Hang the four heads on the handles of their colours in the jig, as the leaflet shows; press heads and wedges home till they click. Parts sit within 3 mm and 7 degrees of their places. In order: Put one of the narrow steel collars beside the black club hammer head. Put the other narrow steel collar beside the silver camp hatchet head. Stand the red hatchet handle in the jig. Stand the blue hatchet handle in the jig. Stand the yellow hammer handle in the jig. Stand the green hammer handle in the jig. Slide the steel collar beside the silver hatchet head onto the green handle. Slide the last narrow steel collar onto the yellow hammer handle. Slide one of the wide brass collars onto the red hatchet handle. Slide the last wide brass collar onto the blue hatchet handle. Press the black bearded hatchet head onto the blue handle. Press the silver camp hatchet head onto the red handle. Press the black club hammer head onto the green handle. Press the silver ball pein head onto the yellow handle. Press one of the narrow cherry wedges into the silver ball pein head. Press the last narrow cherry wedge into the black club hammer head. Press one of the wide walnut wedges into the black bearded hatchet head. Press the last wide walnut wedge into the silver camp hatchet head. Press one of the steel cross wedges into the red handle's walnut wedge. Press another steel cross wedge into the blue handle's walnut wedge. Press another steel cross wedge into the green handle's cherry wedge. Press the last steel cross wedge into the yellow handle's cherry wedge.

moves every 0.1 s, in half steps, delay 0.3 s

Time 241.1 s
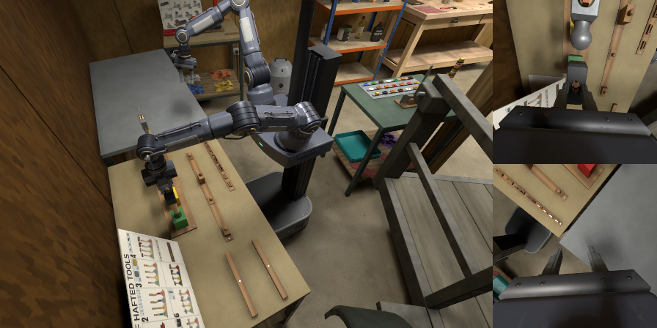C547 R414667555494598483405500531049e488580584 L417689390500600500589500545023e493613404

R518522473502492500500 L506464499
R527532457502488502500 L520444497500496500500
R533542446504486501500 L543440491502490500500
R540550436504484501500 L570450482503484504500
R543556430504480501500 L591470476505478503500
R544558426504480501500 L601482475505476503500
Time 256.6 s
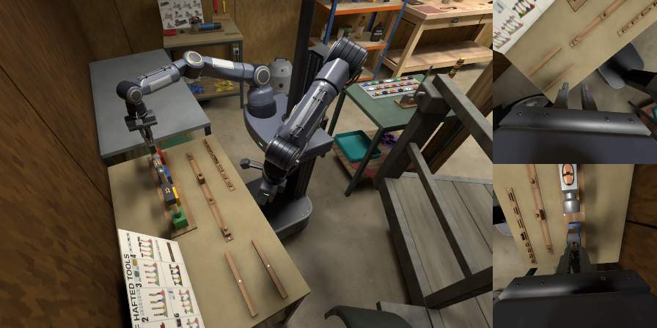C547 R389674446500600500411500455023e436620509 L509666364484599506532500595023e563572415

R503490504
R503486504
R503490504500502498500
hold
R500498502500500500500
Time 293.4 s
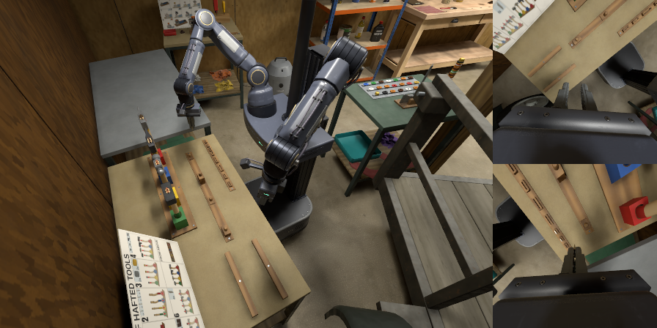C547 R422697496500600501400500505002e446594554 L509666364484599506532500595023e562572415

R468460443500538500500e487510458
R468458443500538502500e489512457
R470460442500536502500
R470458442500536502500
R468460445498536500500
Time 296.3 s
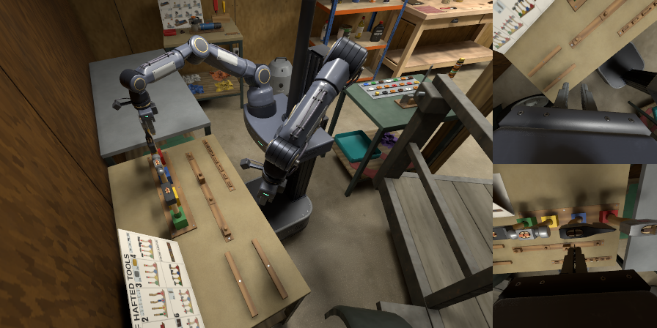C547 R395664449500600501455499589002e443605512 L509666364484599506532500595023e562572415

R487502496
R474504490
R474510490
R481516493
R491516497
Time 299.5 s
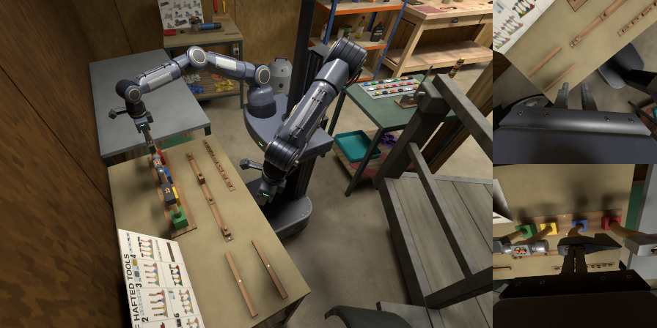C547 R389673446500600500455500589002e440613506 L509666364484599506532500595023e562572415

R503500504500500500519
hold
hold
hold
hold
hold
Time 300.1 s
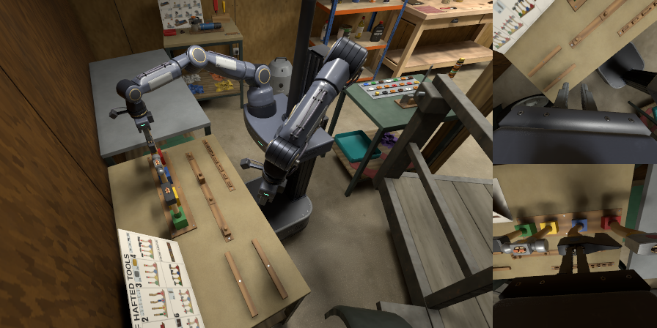C547 R389673446500600500455500589021e440613506 L509666364484599506532500595023e562572415

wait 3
R501482504 L493508519500502500497
R503464508 L484518539500506498500
R507446527500496500500 L477524555498510498500
R511444551498490502500 L469530566498510498500
R515462579496484503500 L465536579498512498500
R521486598496480503500 L460542588498514498500
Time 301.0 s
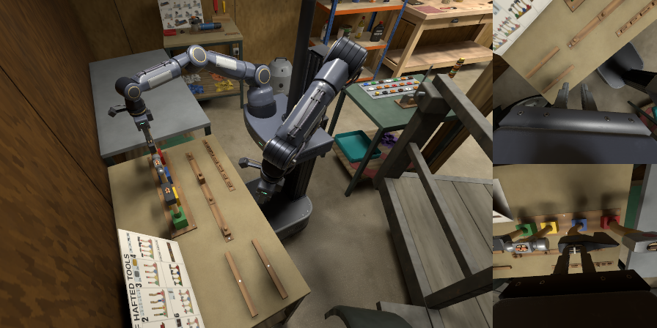C547 R390668447500600500455500589021e442609508 L507669369485599506534499594020e562571416

R523500610496478503500 L457544593498516498500
R524502607496478503500 L457544591498514498500
R525502609496478503500e526460605 L457546593498514498500
R524502607496478501500 L459546590498514498500
R524504607496478501500 L459544592500516498500
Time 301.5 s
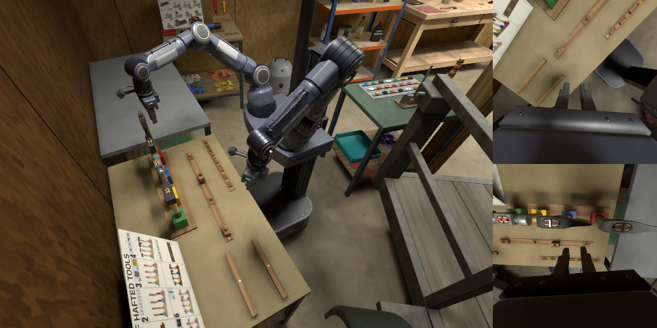C547 R394662470497600497441501580021e446592536 L496680391488599505546501589020e558572413

R524504607496478503500 L459544590500516498500
R524504605496478503500 L458544588498514498500
R524504607496478503500 L459546590498514498500
R524502607496478503500 L457546593498514498500
R524502607498478502500 L459544590498514498500
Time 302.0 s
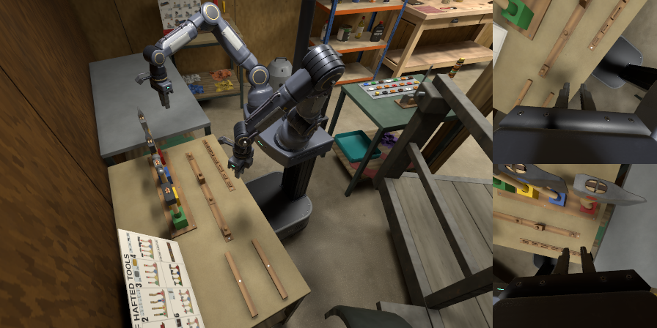C547 R400663496496600493427502568021e455585555 L486691413491599505556501583020e545575408

R524502605498480502500 L458544588498514498500
R526504605496478503500 L460546588500516498500
R526504603496478503500 L460544586500514498500
R524502603496478503500 L458544588498514498500
R522502596498480502500 L457546591498516498500
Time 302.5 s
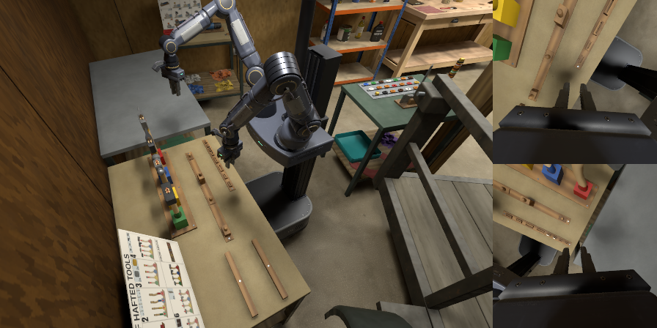C547 R407664527495599488414501551021e476577570 L474705439494600504568501573020e513583415

R520502582498484502500 L459546590498516498500
R516500558498488502500 L460544586498514500500
R511500539498490502500 L460544586500514500500
R508500521 L458544588500514498500
L458544588498514498500e447564556
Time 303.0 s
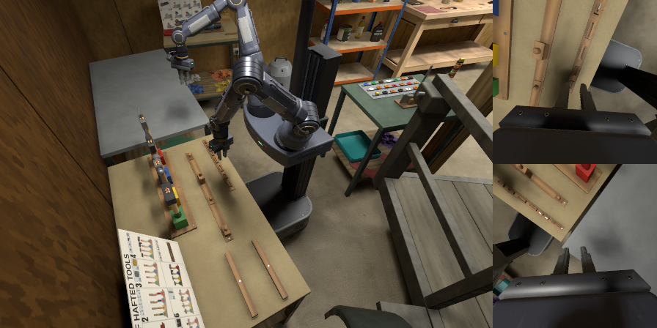C547 R412665550495599485407501536021e485573571 L463716461497600502577501564020e495592429

L460544586498516498500e455566556
L461542582500514498500e461566557
L466538575500512498500e469560554
L472530562500510500500e477552544
L478526548500508500500e484544535
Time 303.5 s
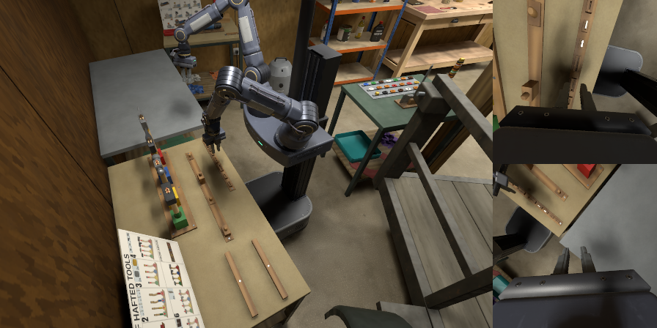C547 R414666555495599484405500532021e487573571 L451730487499600501585500552020e479611449

L484518537500506500500e491532528
L491508520500504502500e495518517
L499502506500502502500e499506504
hold
hold
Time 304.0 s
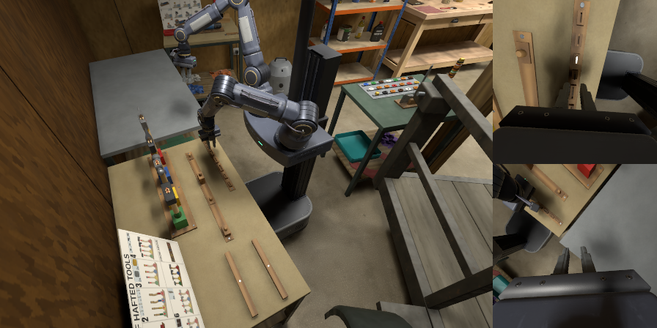C547 R414666555495599484405500532021e487573571 L444737501501600500589499545020e475621458

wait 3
L502498500
hold
R503498495 L502498498
hold
hold
R504498499
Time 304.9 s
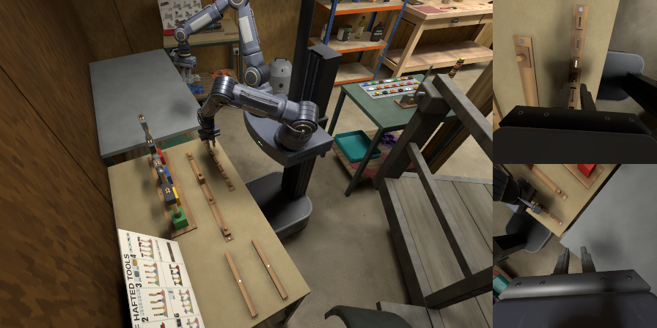C547 R414666555495599484405500532021e487573571 L444737502500600500589500545020e475621458

hold
L502500500
L502512500
L502528500
L502536500
L502538498
L504534497
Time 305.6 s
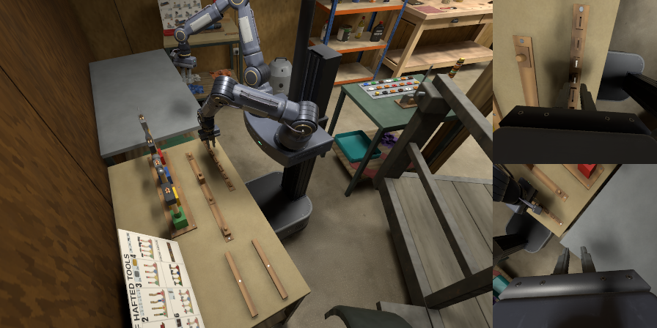C547 R414666555495599484405500532021e487573571 L444739501500600500589500545020e474623458

L504526499
L502516500
hold
L502498500
hold
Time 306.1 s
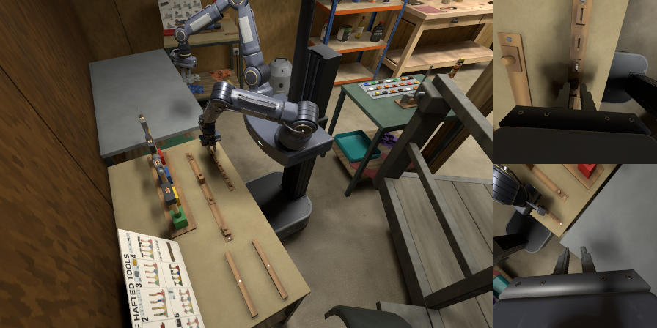C547 R414666555495599484405500532021e487573571 L444748501500600500589500545020e473629460

L502498500500500500480
hold
hold
hold
hold
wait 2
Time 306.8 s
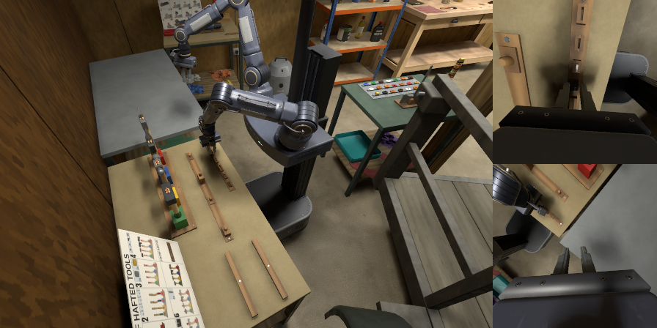C547 R414666555495599484405500532021e487573571 L444748501500600500589500545016e473629460

hold
L502482500
L501464496500498500500
L500450476500490500500
L496444452500482500500
L492440430500474500500
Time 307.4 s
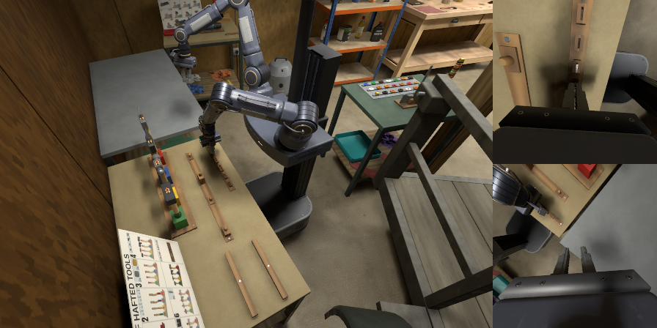C547 R414666555495599484405500532021e487573571 L444746501500600500589500545002e473626459

L490438417500468500500
L488438407500466500500
L490440408500466500500
L490438408500466500500
L489438411500466498500
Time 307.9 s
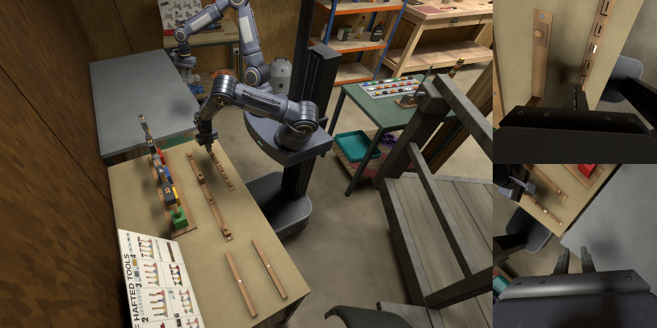C547 R414666555495599484405500532021e487573571 L442732487500600500579500561002e477615449

L488438409498464498500
L488438409498464500500e535468445
L489440411500466500500
L488438409500466500500
L488440409500466500500
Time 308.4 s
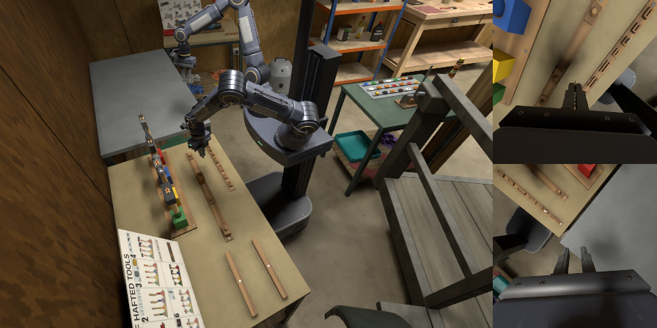C547 R414666555495599484405500532021e487573571 L438715461500600500553500585002e487601429

L491440410500466500500
L488438407500464500500
L488442409500464500500
L488444407500462500500
L487446409498462500500
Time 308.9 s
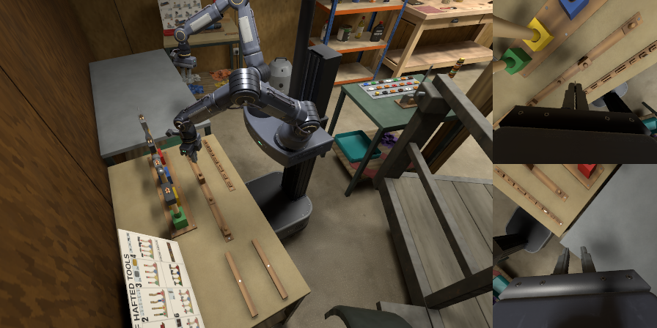C547 R414666555495599484405500532021e487573571 L434698437500600500524500597002e497594419

L485452413498464500500
L484458416500464500500
L482464418500462500500
L483470422500462500500
L483480434500466500500
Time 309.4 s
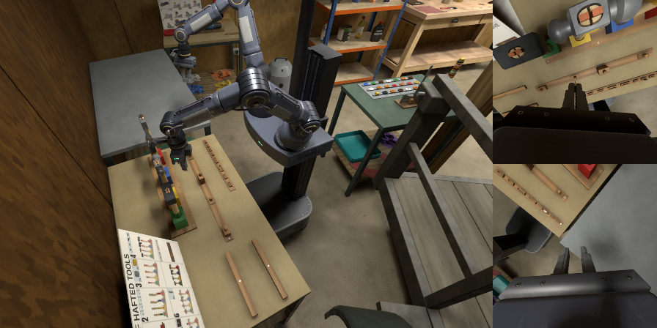C547 R414666555495599484405500532021e487573571 L429685413500600500490500599002e501594413

L484488444498470500500
L489494461498478500500
L494496477500486500500
L498498488500492502500
hold
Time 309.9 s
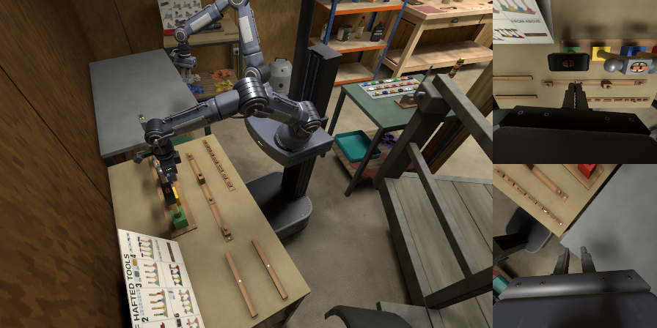C547 R414666555495599484405500532021e487573571 L424679395500600500459500591002e498599411

hold
hold
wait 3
L486502492
L473504486500502500500
R502498500 L473512486
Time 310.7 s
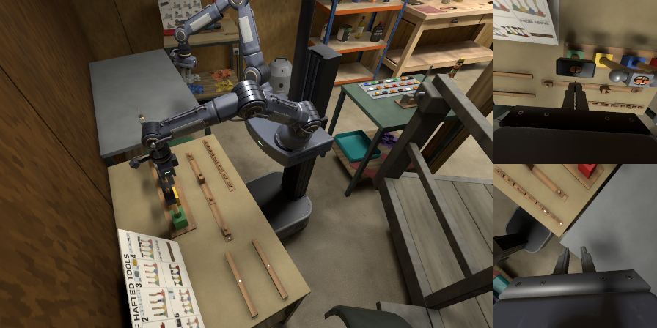C547 R414666555495599484405500532021e487573571 L423679393500600500455500589002e497600410

L482516489
L493516493
L500514498
L502512500
L502512500
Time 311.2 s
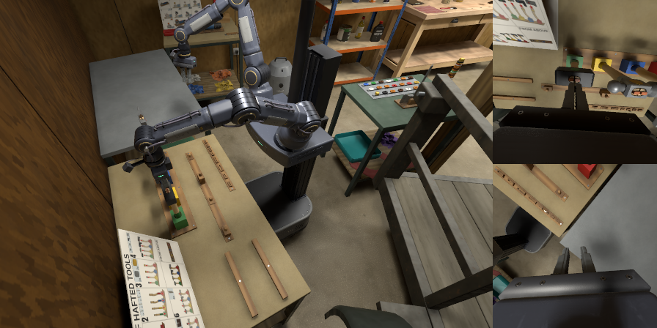C547 R414666555495599484405500532021e487573571 L417682390500600500456500590002e492608410

hold
L504502501
hold
hold
L502498500
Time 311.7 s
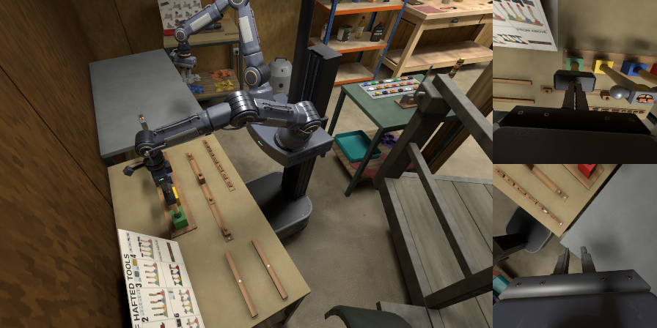C547 R414665555495599484405500532021e487573571 L417685390500600500456500590002e491608410

L502502500
L502508500
L502510500
L502510500
L502510500
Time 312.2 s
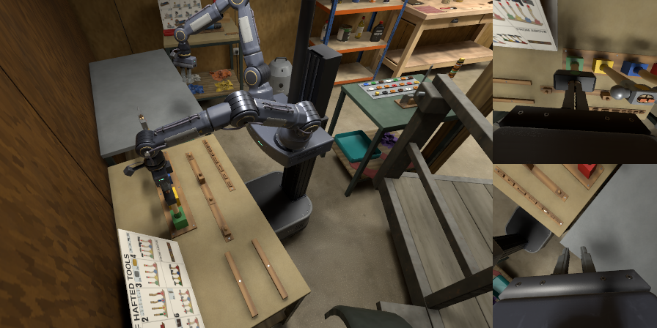C547 R414665555495599484405500532021e487573571 L417686390500600500456500590002e491608410

L504512499
L504512501
L504518501500500498500
L504522499
L504526499
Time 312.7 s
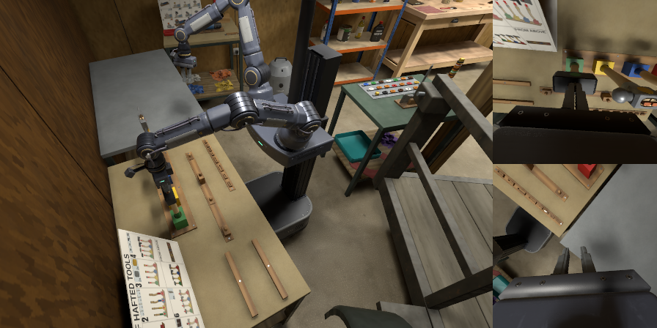C547 R414665555494599484405500532021e487573571 L417687390499600500456500590002e491609410

L504530499
R502498498 L506534501
L504500499500500500500
L504500499502500498500
L502500500
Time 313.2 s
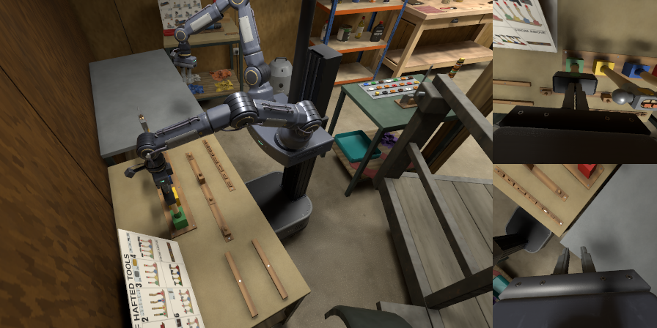C547 R414665555494598484405500532021e487573571 L417688390499600499455500590002e491610410

hold
R504498501
hold
L506500501500500498519
hold
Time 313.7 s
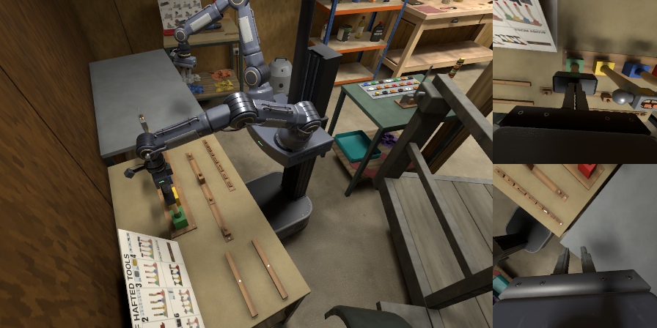C547 R414665555495599484405500532021e487573571 L417688390500600500455500590002e491610410

hold
hold
hold
hold
hold
hold
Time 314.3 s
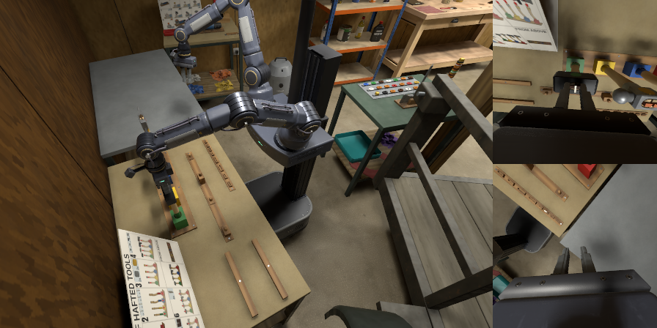C547 R414665555495599484405500532021e487573571 L417688390500600499455501590021e491609410

L502482502
L503462504
L504438511500504502500
L508428525500510500500
L513448553500520500500
L516480580500530500500
L520514592500534500500
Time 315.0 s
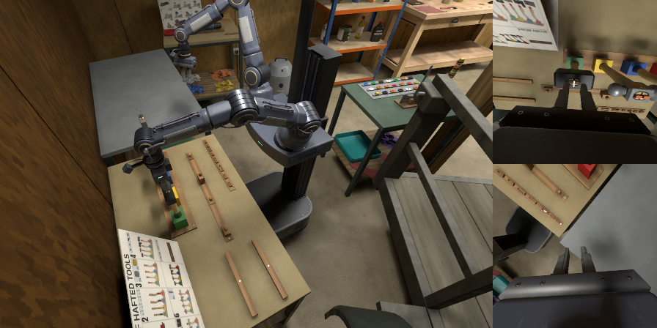C547 R414666555495599484405500532021e487573571 L417681391500600500456500590021e492606411

L520538594502536500500
L520552592502536500500
L519552590500534500500
L517550590500534500500
L518552592502534500500
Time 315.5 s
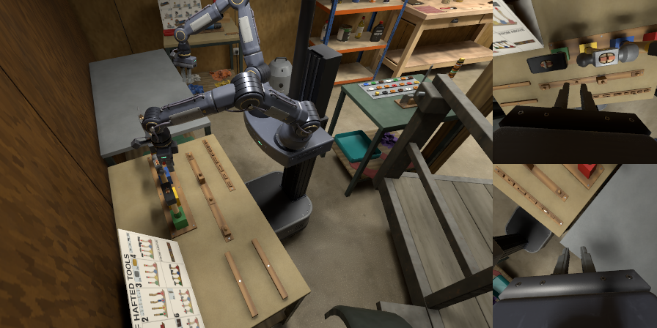C547 R414665555495599484405500532021e487573571 L422680413500600500485500599021e496596418

L519552590502534500500
L520552592500534500500
L520552592500534500500
L520552592500534502500
L519554590500534502500
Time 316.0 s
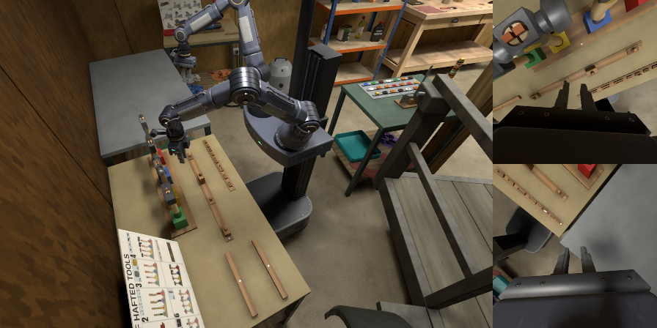C547 R414666555495599484405500532021e487573571 L426694437501600500516500599021e492596425

L520552592502534500500
L517552590502534500500
L517552590500534500500
L519552588500532500500e469536544
L520552592500534500500
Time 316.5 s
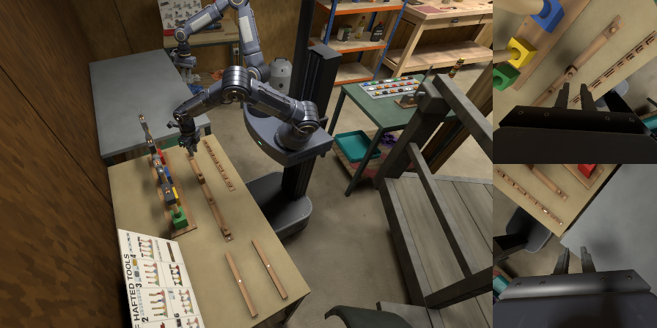C547 R414666555495599484405500532021e487573571 L431707460500600500543500590021e487600433

L519552590502534502500
L520552592502534502500
L517550590500534502500
L517548586500532500500
L517546578500530500500
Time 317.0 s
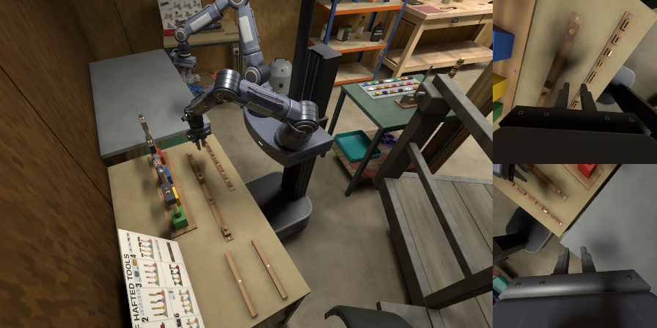C547 R414666555495599484405500532021e487572571 L436723486501600500571499570021e478612449

L515538564500524500500
L510526549502518502500
L508518535502514502500
L505510517
L505504505500502500500
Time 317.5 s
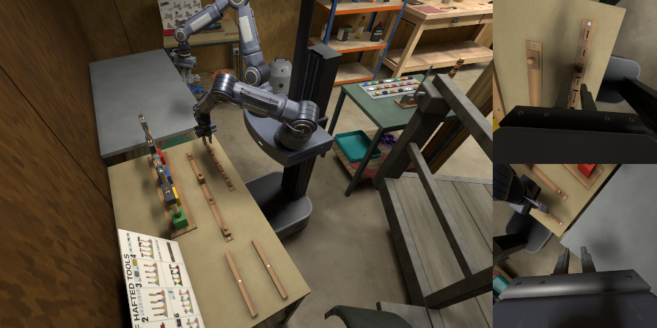C547 R414666555495599484405500532021e487572571 L440735507501600500587499549021e475623463

L502498500
hold
hold
hold
hold
L500514498
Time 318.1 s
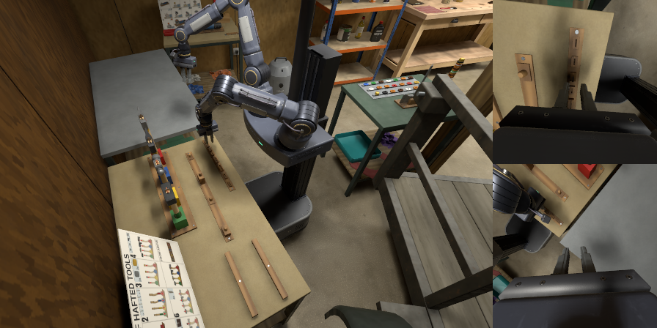C547 R414666555495599484405500532021e487572571 L441737511501600500589499545021e475624465

L497530496
L497538496
L500538498
L502532500
L502526500
L502516500
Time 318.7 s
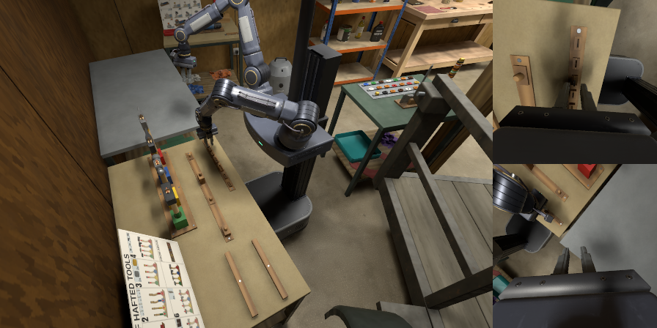C547 R414666555495599484405500532021e487572571 L440744510501600500589499545021e473630466

hold
hold
hold
L502498500500500502479
hold
hold
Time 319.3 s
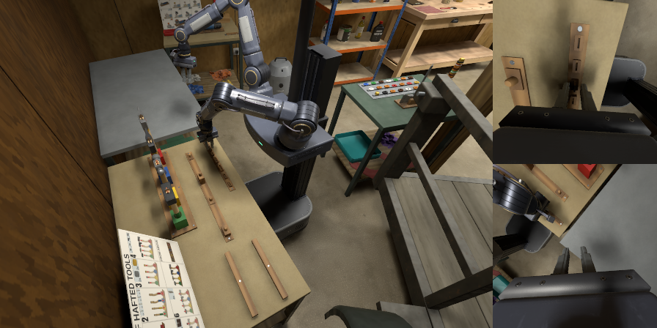C547 R414666555495599484405500532021e487572571 L440748510501600500589499545021e473633467

hold
hold
hold
hold
hold
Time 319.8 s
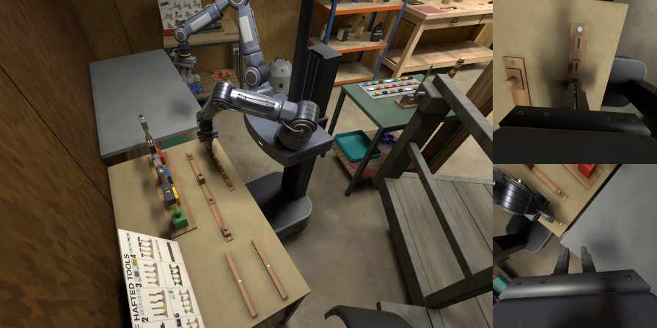C547 R414666555495599484405500532021e487572571 L440748510500600500589500545002e473633467

L502482498
L501464496500498500500
L497446480500492500500
L493440461500482498500
L486434442500474500500
L484430428500468500500
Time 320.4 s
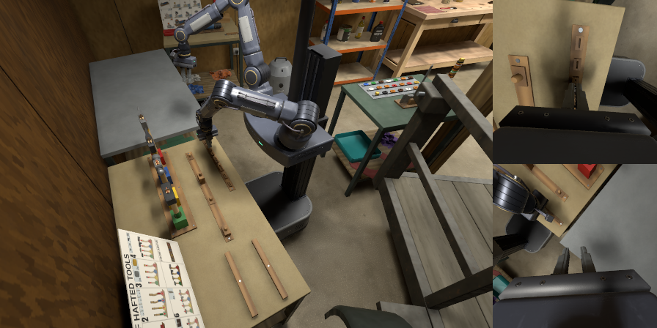C547 R414666555495599484405500532021e487572571 L440743509500600500589500546002e474630466

L482426420500464500500
L483430422500464498500
L481428422498464498500e521456444
L481430422498466500500
L481428422500466500500
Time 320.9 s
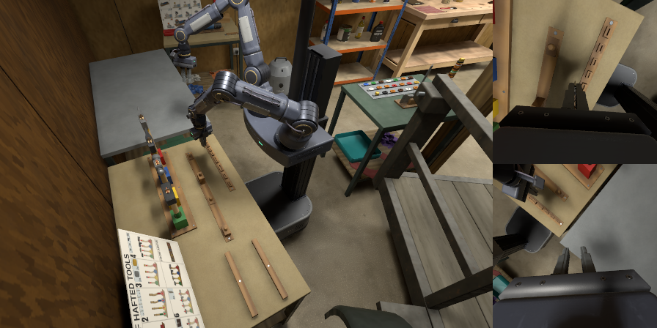C547 R414666555495599484405500532021e487572571 L435725492500600500573500568002e477615454

L482428420500464500500
L483428422500464500500
L483428422500464500500
L480428420500464500500
L480432420500464500500
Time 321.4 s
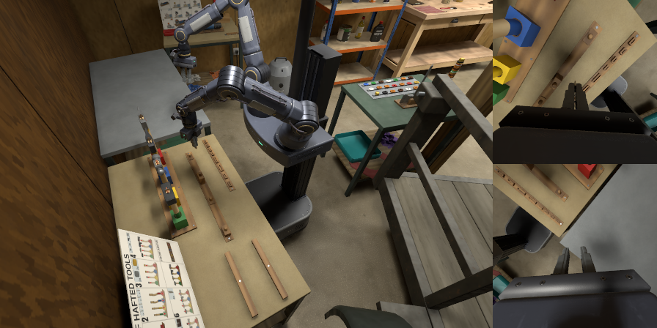C547 R414666555495599484405500532021e487572571 L429705470500600500544500590002e485601438

L479434422500464500500
L479434424498464500500
L477440425498462500500
L478444429500462500500
L476448429500462500500
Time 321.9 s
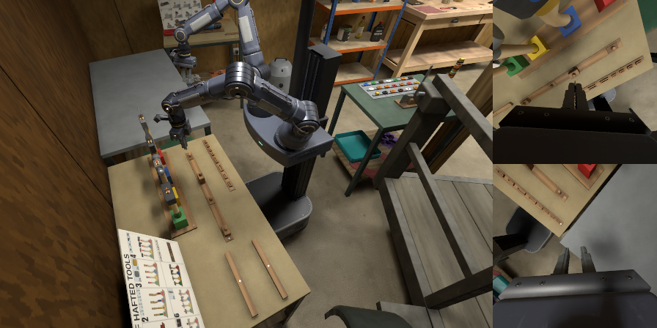C547 R414666555495599484405500532021e487572571 L422687449500600500512500599002e491595430

L477454435500464500500
L477460439500464500500
L476466441500464500500
L477474447498468500500
L480478457498472502500
